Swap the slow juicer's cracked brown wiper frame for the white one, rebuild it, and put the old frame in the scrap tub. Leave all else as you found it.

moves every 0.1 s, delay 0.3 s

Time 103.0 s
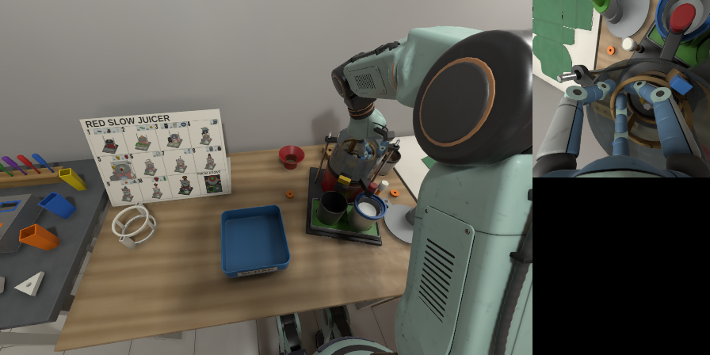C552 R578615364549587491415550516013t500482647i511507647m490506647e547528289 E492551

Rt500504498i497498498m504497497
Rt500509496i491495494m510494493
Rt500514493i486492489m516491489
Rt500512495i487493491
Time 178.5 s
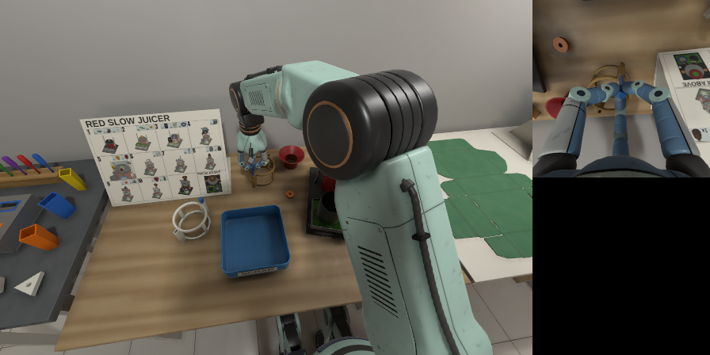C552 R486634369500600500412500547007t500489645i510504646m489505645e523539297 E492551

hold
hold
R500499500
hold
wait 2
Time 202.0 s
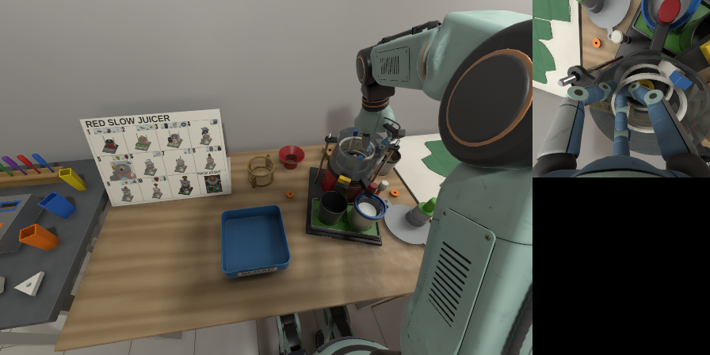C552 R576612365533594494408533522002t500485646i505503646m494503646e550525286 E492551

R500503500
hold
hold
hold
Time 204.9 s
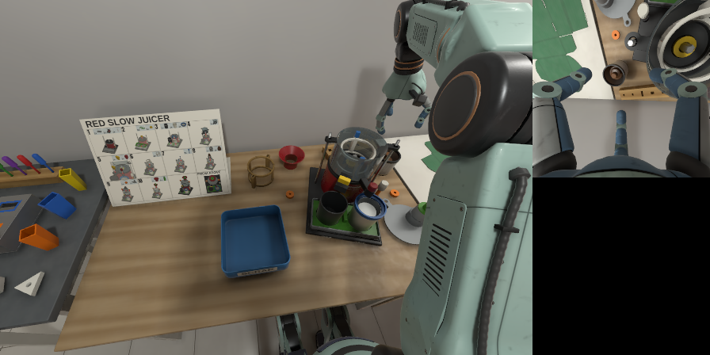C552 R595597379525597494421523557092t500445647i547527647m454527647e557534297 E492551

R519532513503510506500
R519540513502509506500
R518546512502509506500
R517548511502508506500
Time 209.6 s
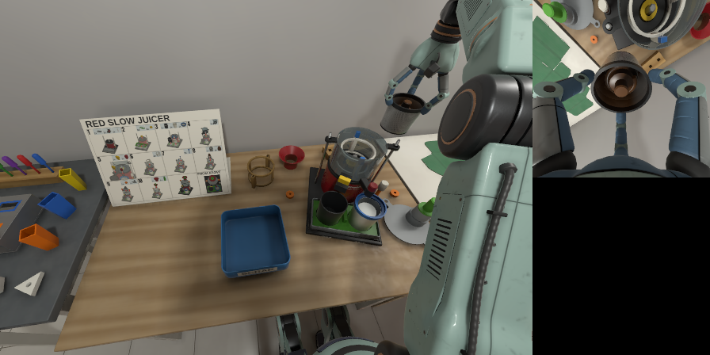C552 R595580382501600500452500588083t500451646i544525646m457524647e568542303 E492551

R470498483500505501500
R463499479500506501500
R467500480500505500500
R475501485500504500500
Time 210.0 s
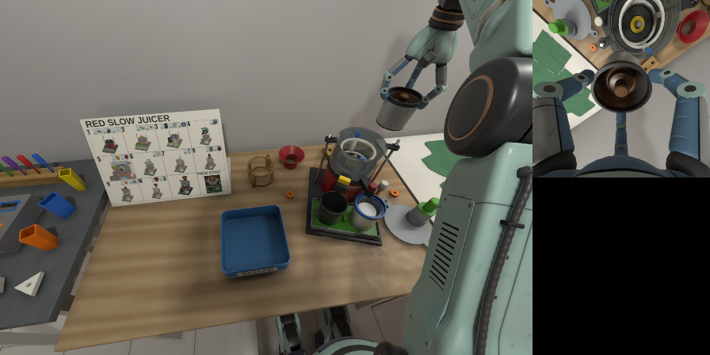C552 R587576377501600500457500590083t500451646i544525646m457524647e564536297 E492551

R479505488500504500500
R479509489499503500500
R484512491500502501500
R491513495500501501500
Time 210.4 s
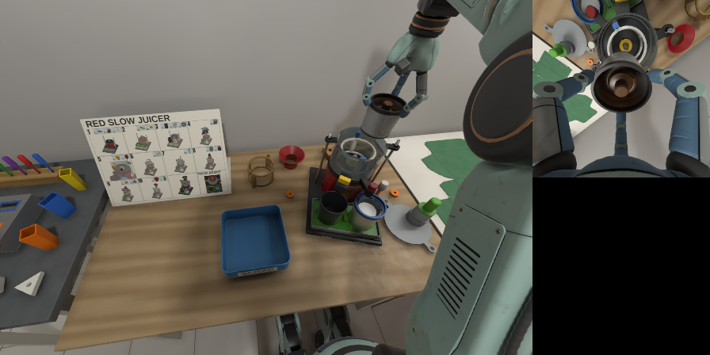C552 R574576370500600501463500593083t500451646i544525646m457524647e556525286 E492551

R497508497
R499502499
hold
hold
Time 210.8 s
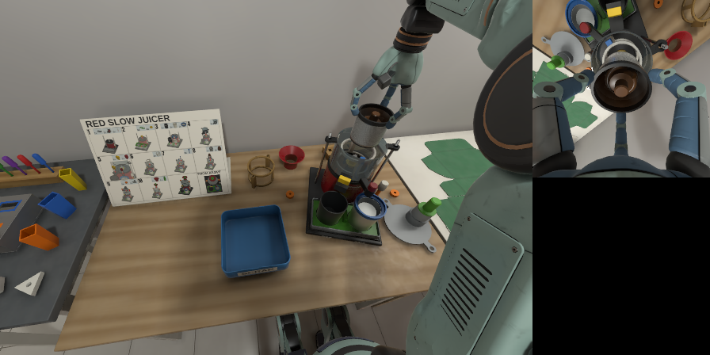C552 R568582366500600500466500594083t500451646i544525646m457524647e553522281 E492551

R500510501
R500522501
R500531501
R500533500
R500526500
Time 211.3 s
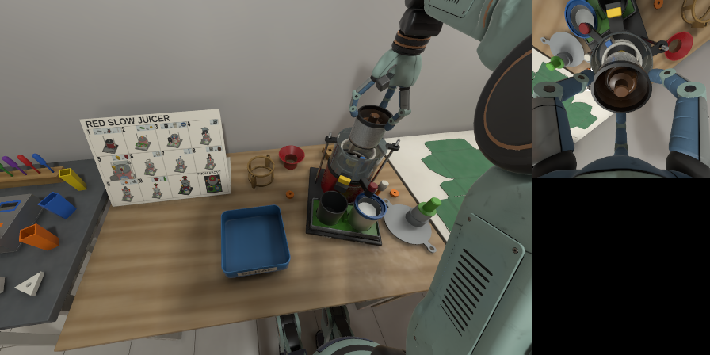C552 R568584366500600500466500594083t500451646i544525646m457524647e552522281 E492551

R500518500
R500514500
R500514500
R500513500
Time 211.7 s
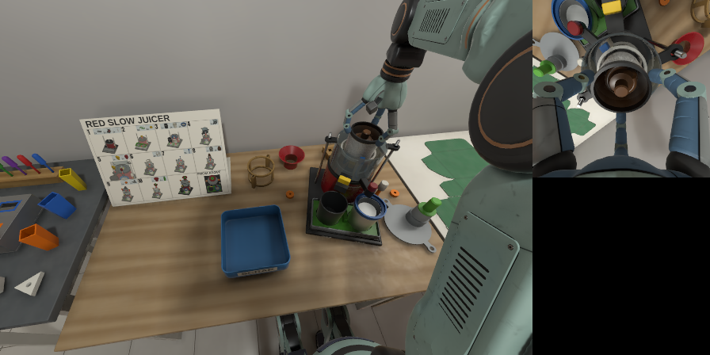C552 R568597366500600500466500594083t500451646i544525646m457524647e552523282 E492551

R500511499i478487496m522490496
R500506500
hold
hold
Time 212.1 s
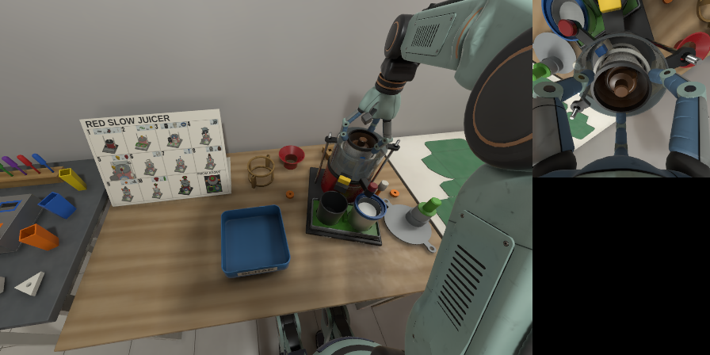C552 R568604366500600500466500594083t500451646i544525646m457524647e553523283 E492551

hold
R500500499
R500501499
R499502500
R499504500
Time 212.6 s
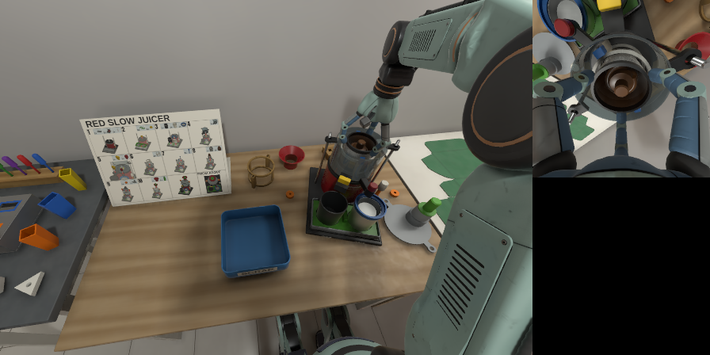C552 R568606367500600500466500594083t500451646i544524646m457525647e553523283 E492551

R500504500
R500504500
R500504500500501500500
Ri477489495m521489496
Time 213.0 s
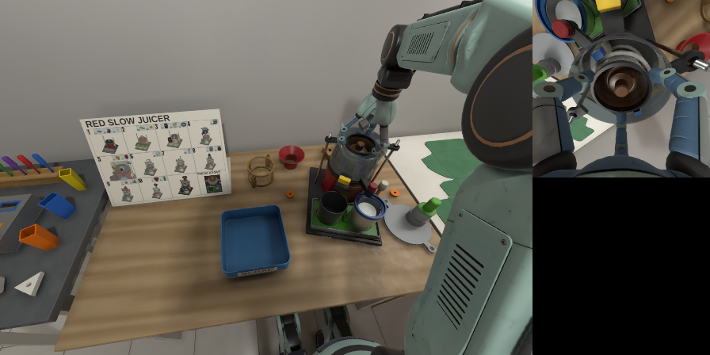C552 R568607366500600500466500594083t500451646i544524647m458525647e553523283 E492551

hold
hold
R500501500t500508500i488494499m511494499
Rt500499500i500499500m501500500
Rt500498500i502501500m498501500
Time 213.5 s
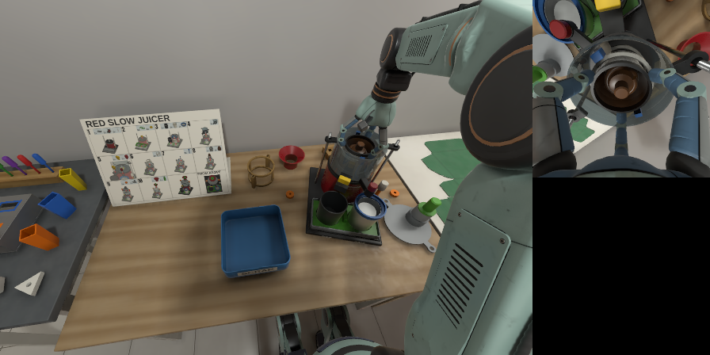C552 R568608366500600500467500594086t500449647i545525646m456525647e553524284 E492551

Rt500496500i504502500m497502500
Rt500495500i504503500m496503500
R500501500m496502500
Ri501502500
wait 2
Rm497501500
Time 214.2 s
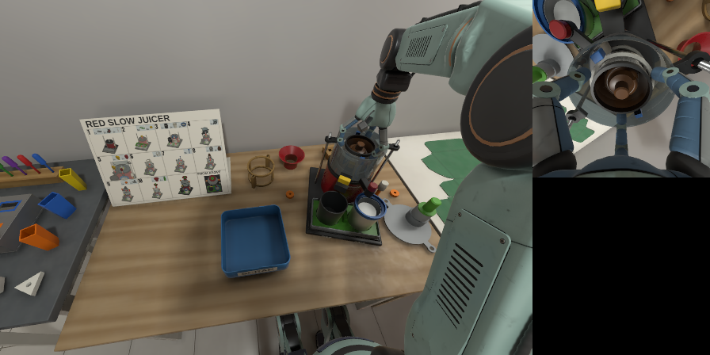C552 R568608366500600500467500594093t500445646i548527647m454527647e553524284 E492551

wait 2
R500489500i502502500
R501477500m497501500
R502473499i501500500m499500500
R505474497t500506500i495497500m505497500
R511481493500502500500t500512500i490494500m510495500
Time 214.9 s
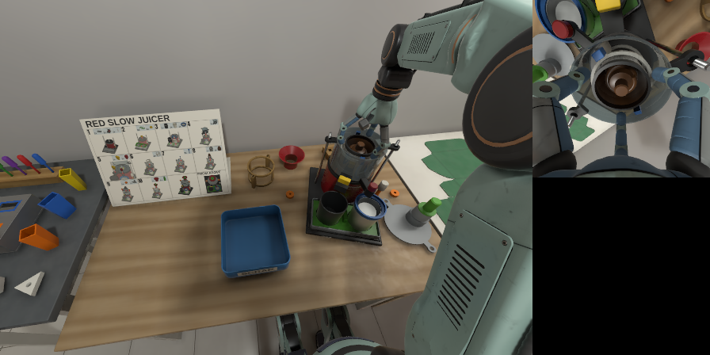C552 R568605366500600500467500594096t500444646i548528647m451528647e552523283 E492551

R518488488500505500500i490494500m510495500
R525493484500506500500t500502500i496498500m504498500
R530496482500506500500t500507499i489493498m511494498
R534499480500507500500t500502500i497498500m503498500
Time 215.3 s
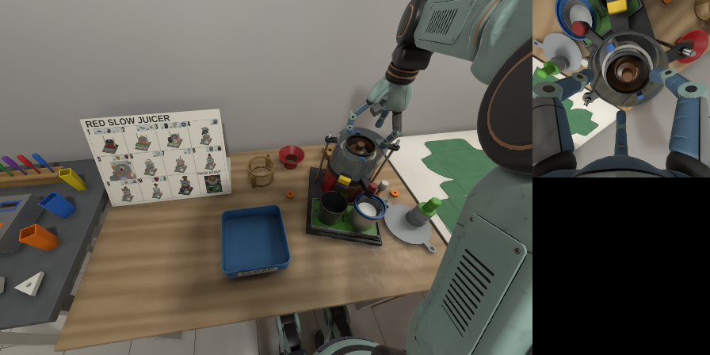C552 R571596364500600500469500595083t500452647i543525647m456525647e553522280 E492551

R535500478499508499500t500510499i489494498m511494498
R528501482499507499500t500498501i503502501m498501501
R521504487500505500500
R521511487500504500500m495503501
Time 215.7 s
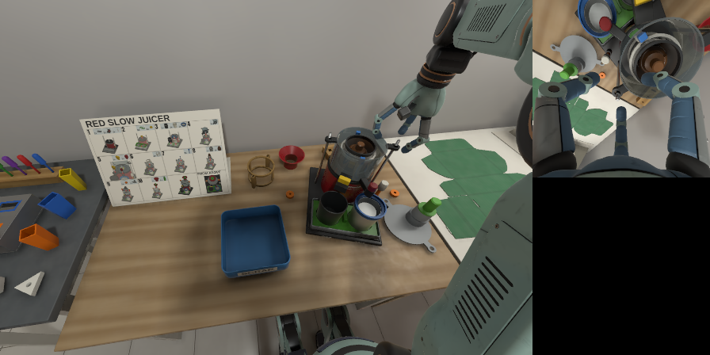C552 R585594356500600501479499598067t500458646i535520646m464521646e555519275 E492551

R526519484500505499500
R530527481500507499500
R533534480500508500500
R533537480499507500500
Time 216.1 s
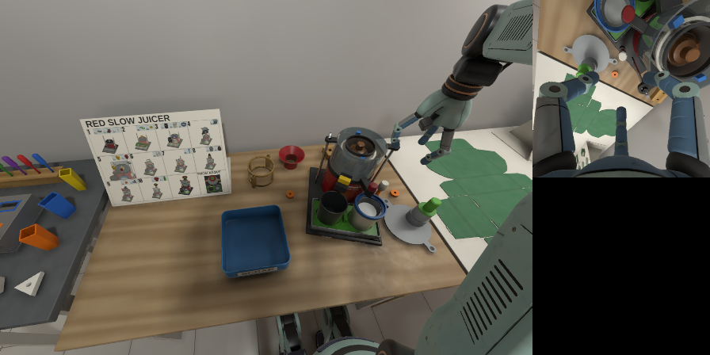C552 R595598349500600500487500599070t500456647i537522647m463522647e557518273 E492551

R533538480499507499500
R531537481500507499500
R529535481500507500500
R523527485500505500500
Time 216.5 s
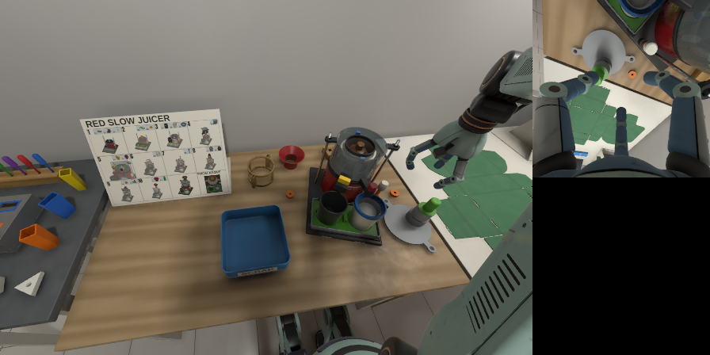C552 R609612340500600500498500600071t500456647i538522647m462522647e561519274 E492551

R516519490500503499500
R508509495
hold
hold
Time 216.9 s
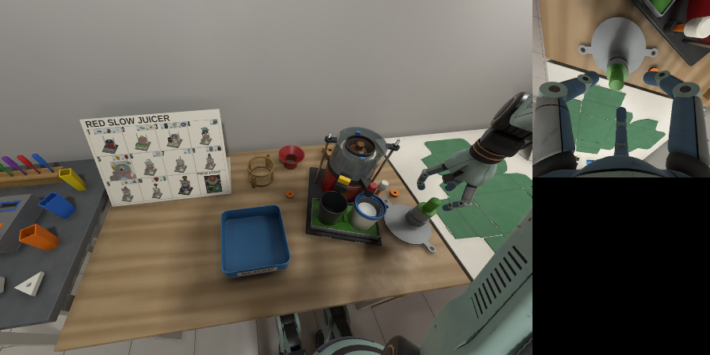C552 R620626333500600500506500600071t500456647i538522647m462522647e568522277 E492551

hold
hold
R501508501500502500500
R502518501
R501524501500502500500
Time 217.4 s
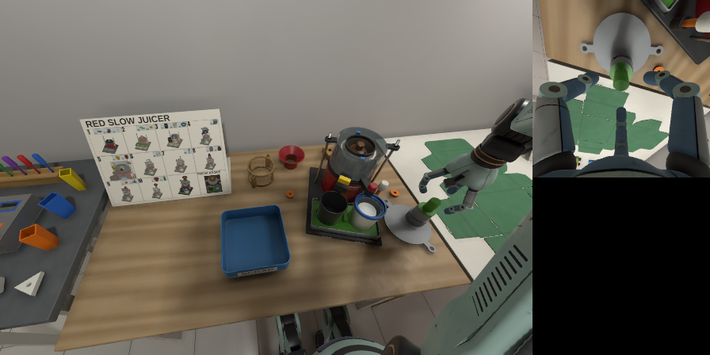C552 R622627332500600500507500600071t500456647i538522647m462522647e569522277 E492551

R500527500
R500528500
R500527500
R500523500
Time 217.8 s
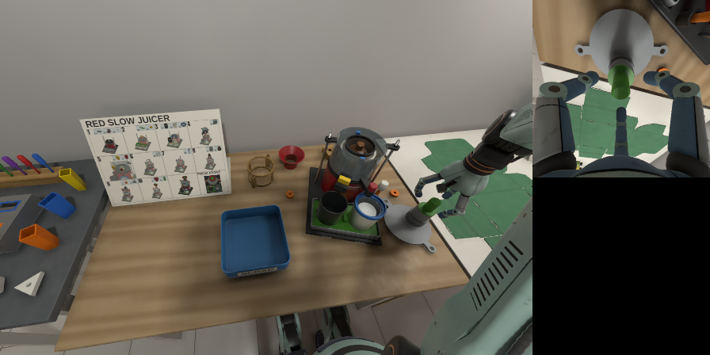C552 R622635333500600500510500600071t500456647i538522647m462522647e571524280 E492551

R500518500
R500510500
hold
hold
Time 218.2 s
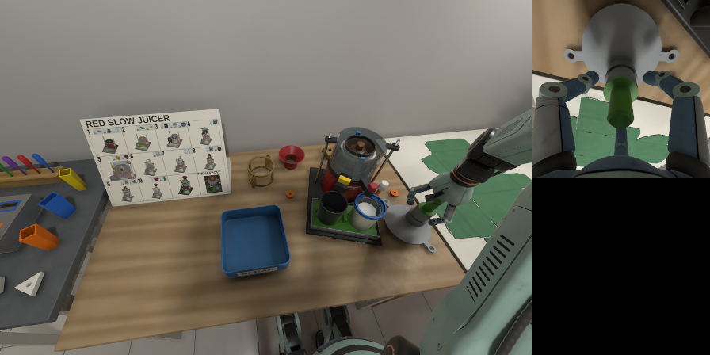C552 R622646333500600500510500600071t500456647i538522647m462522647e574528284 E492551

Rt500507500i495497500m505497500
Rt500513500i490494500m510494500
Rt500513500i489494500m510494500
Rt500513500i489494500m511494500
Rt500506500i490494500m510494500
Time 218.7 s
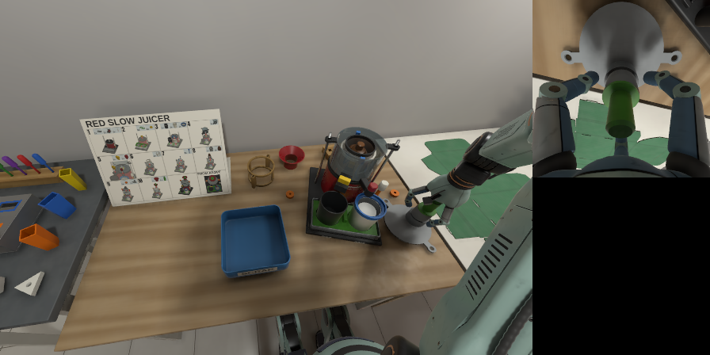C552 R622648333500600500510500600070t500457647i537522647m463522647e575529285 E492551

Rt500506498i494496498m506496498
Rt500516493i481488491m518489491
Rt500526487i470482481m529483482
Rt500527486i467481479m532482480
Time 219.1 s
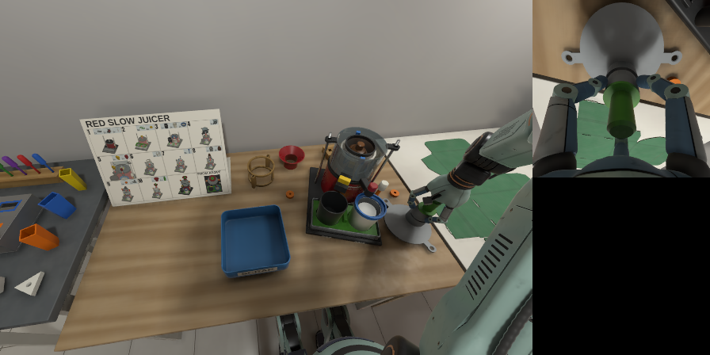C552 R622647333500600500510500600046t500470648i527516648m473516648e575529285 E492551

Rt500526487i468481480
Rm531483482
Rt500525488
hold
hold
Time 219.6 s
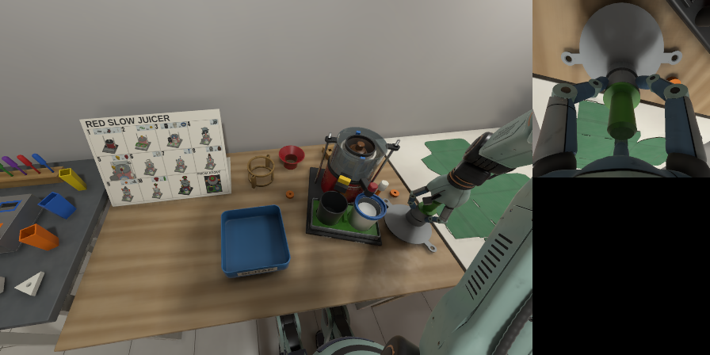C552 R622648333500600500510500600043t500472646i526516646m474515646e575529285 E492551

hold
R500488500
R499474501500499500500
R497460502
R496452502500498501500
R495447503500497501500
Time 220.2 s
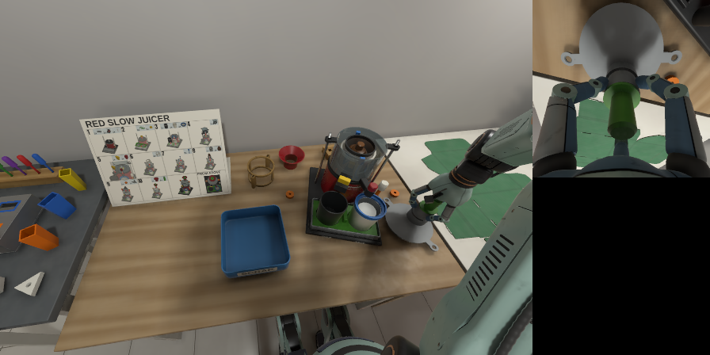C552 R622644333501600500510500600043t500472646i527515646m474515646e574528284 E492551

R495446504500497500500
R495445504499497500500
R495446504499498500500
R495447504500498500500
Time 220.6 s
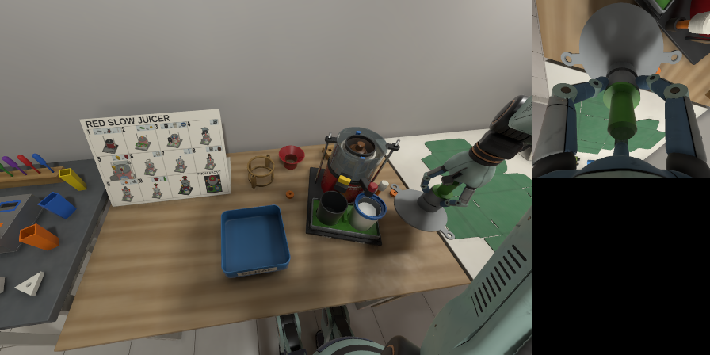C552 R620623334500600501506499600043t500472646i527515646m474515646e568522277 E492551

R494447504500497501500
R493448506500497501500
R489450509500496500500
R481456515500493500500
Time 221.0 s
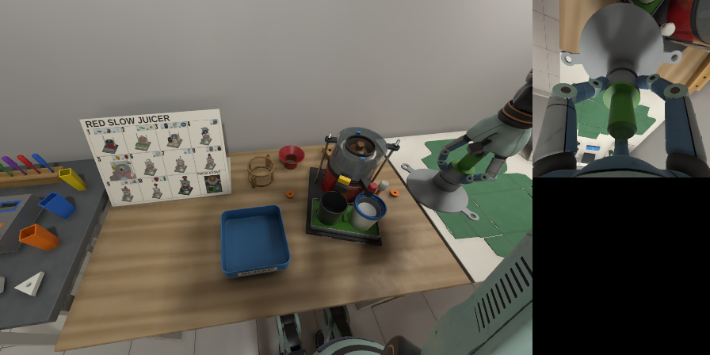C552 R618600336501600500502500600043t500472646i527515646m474515646e563518271 E492551

R472463521500488500500
R465477527500481500500
R460489532500476500500
R458499534500476501500
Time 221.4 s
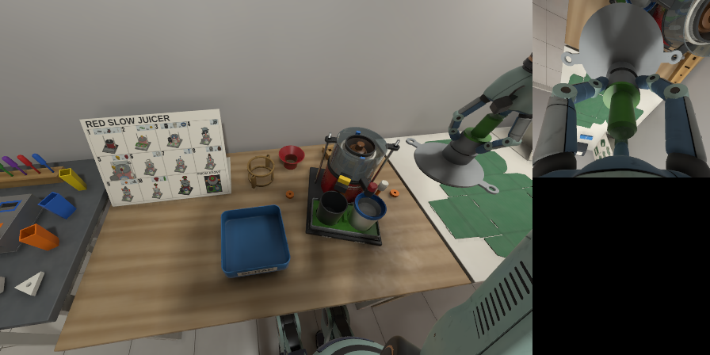C552 R612579341500600500494500600043t500472646i527515646m474515646e561517270 E492551

R459505533500477501500
R459508532500478500500
R458508533500479500500
R459507532501480501500
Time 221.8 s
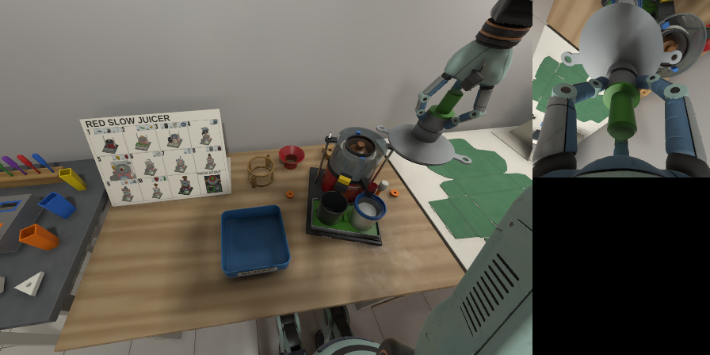C552 R594575355500600500461500592043t500472646i527515646m474515646e559519275 E492551

R462507530501480501500
R470505523500484501500
R480504516500490500500
R490502508501495500500
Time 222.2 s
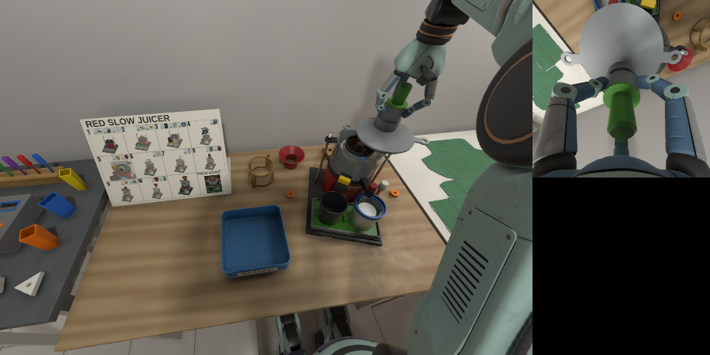C552 R576579369501600500434500575043t500472646i527515646m474515646e556524283 E492551

hold
hold
R501499499500500501500
R500499500t500525489i467482480m532483481
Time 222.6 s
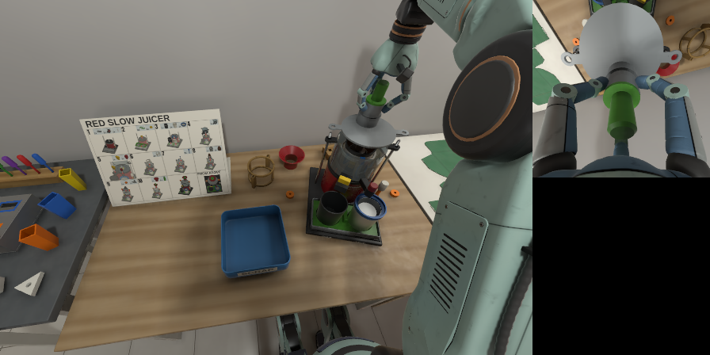C552 R569580375501600500424500565043t500472646i527515646m474515646e554528289 E492551

hold
R500500500
R500504499500501500500
R501508499500502500500
R500508499
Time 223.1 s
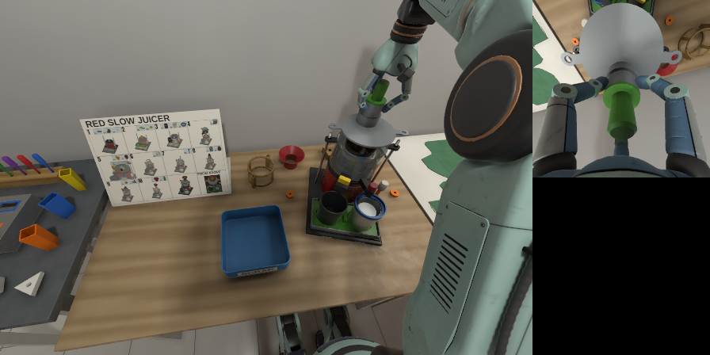C552 R569580375500600501424499565043t500472646i526516646m474515646e554528289 E492551

R500507500500501500500
R500507500
R500506500
R500503500
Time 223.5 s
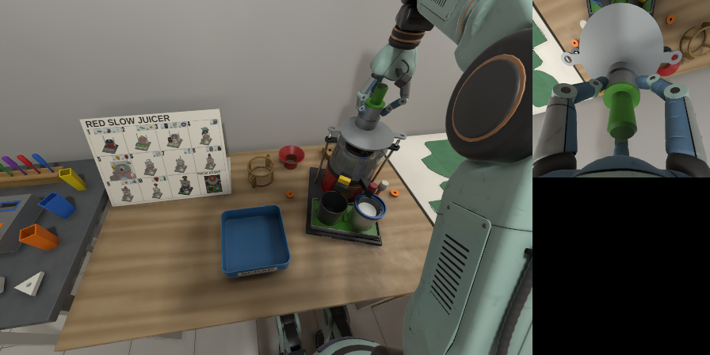C552 R569583375500600501425499566043t500472646i526516646m474515646e554527289 E492551

hold
hold
R500505500
R500510500
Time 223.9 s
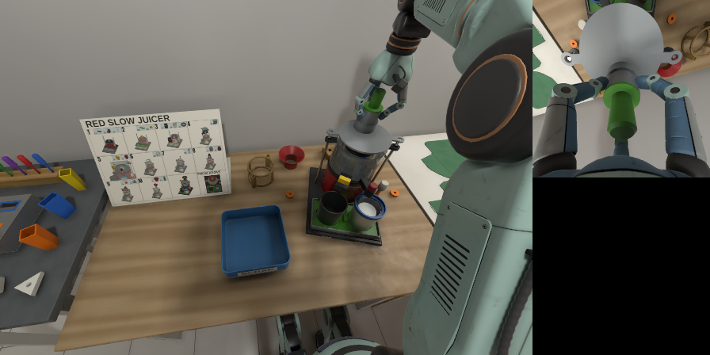C552 R569586375500600501425499567043t500472646i526516646m474515646e554527289 E492551

R500510500
R500508500
R500506500
R500505500
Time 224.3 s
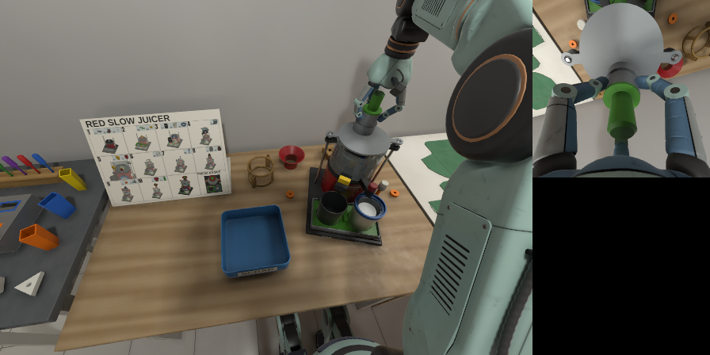C552 R569588375500600501425499567043t500472646i526516646m474515646e554527289 E492551

hold
hold
hold
R500501500t500513496i482490493m518491493
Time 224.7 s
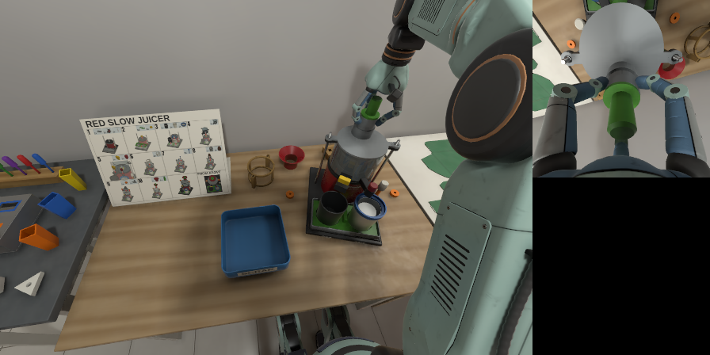C552 R569591375500600501425499567043t500472646i526516646m474515646e554527289 E492551

Rt500501500i499500500m501500500
Rt500498500i502501500m498501500
Rt500496500i503502500m497502500
Rt500489500i508504500m492505500
R500501500t500486500i511506500m489506500
Rt500490500i507504500m492504500
Rt500496500m496502500
hold
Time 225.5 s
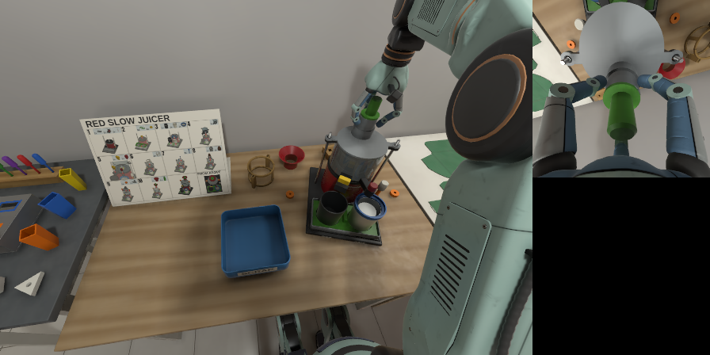C552 R569591375500600501425499567053t500466647i531518647m470518647e554527289 E492551

hold
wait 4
R500488500
R500474500
R500462500
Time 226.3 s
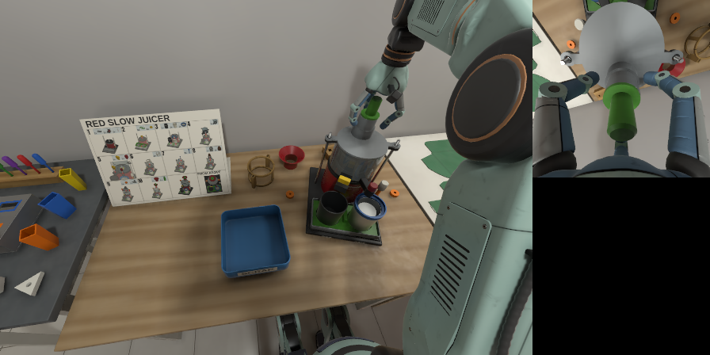C552 R569591375500600501425499567070t500457647i537522647m463522647e554527289 E492551

R500455500
R502462499
R506472498500498500500t500506500i495497500m505497500
R515487495499493500500t500512500i490494500m510494500
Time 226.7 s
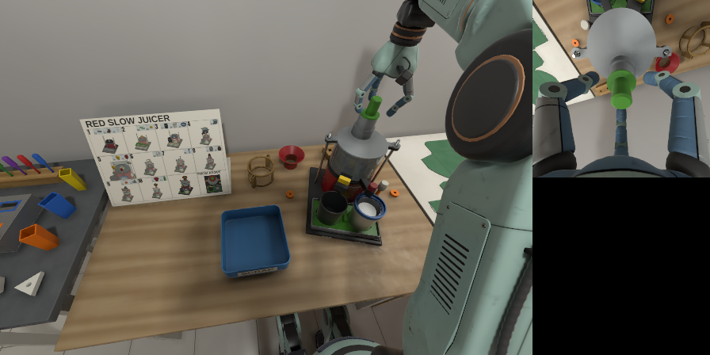C552 R569579375500600501425499567070t500457647i537522647m463522647e554527289 E492551

R523498493499487500500t500512500i490494500m510494500
R531510491500483500500
R536520488500481500500t500507498i490494497m509494497
R537530488500480499500t500503500i496498500m504498500
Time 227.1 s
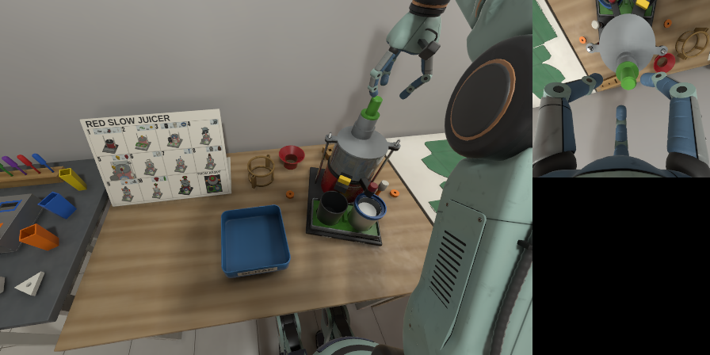C552 R574569373500600500421500561056t500465647i532519647m468518647e556529291 E492551

R536537489500481499500t500509497i489493496m511494496
R534541489500482499500t500500501i501500501m499500501
R534543489500482499500t500508498i490494497m509494497
R530545490500484499500t500496502i505503502m496502502
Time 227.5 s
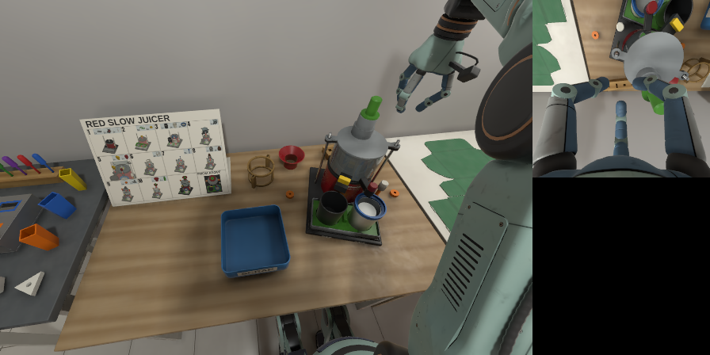C552 R589579368500600500407500536038t500472646i523514646m477514646e560527287 E492551

R526548492500486500500
R522551493500488500500
R519551494500490499500i503502501m497502501
R516553495500492499500
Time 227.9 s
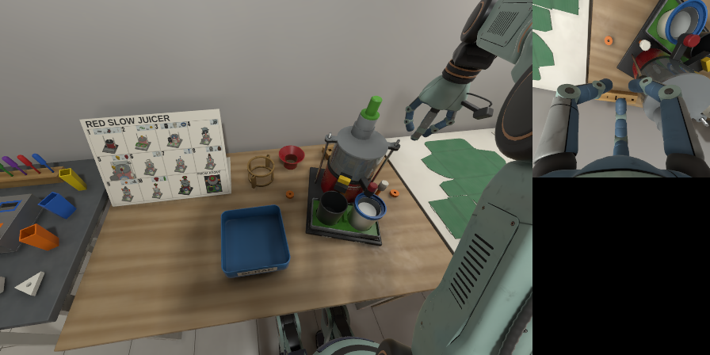C552 R603599364500600500401500511030t500476646i519511645m480511645e564526286 E492551

R513554496500494499500
R511554497500495500500
R509554498500495500500
R509555498501495499500
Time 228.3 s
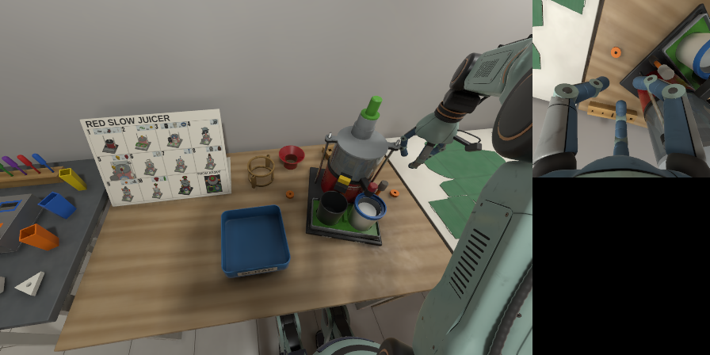C552 R611621361500600500400500497039t500472647i524514647m476513646e569530289 E492551

R508551497501496499500
R506539498
R503526499500499500500
R501513499
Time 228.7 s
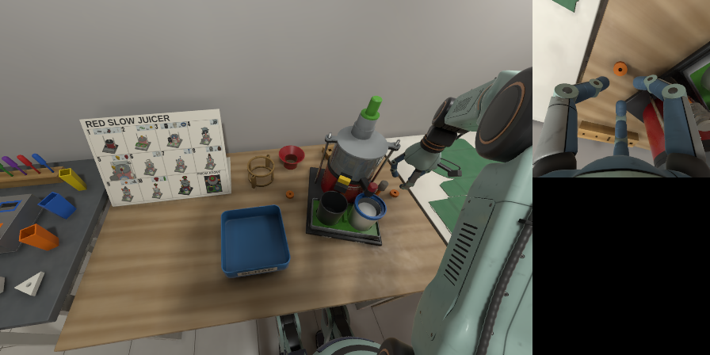C552 R615645360500600500401500489040t500472647i524514647m476514646e574537296 E492551

R500504500
hold
hold
R499506500
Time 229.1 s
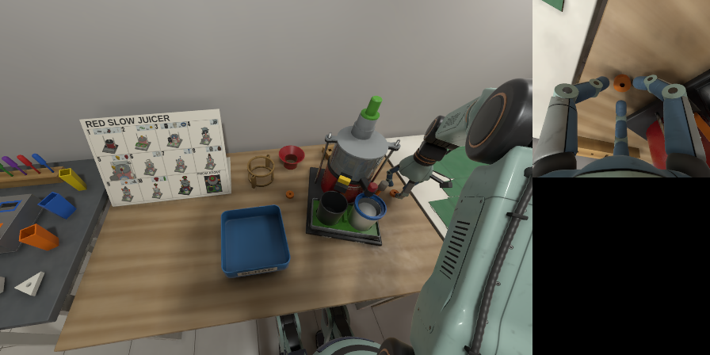C552 R616655359500600500401500488040t500472647i524514647m476514646e577542300 E492551

R498513499
R499515499
R500513499
R500507500
R499502500
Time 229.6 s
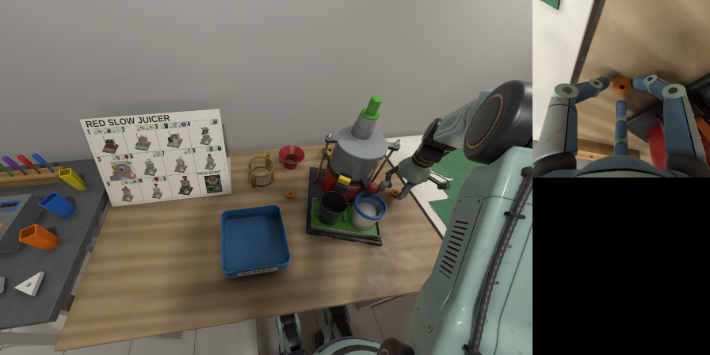C552 R616658359500600500401500488040t500472647i524514647m476514646e577543301 E492551

hold
Rt500507500i495497500m505497500
Rt500513500i490494500m510494500
Rt500513500i489494500m510494500
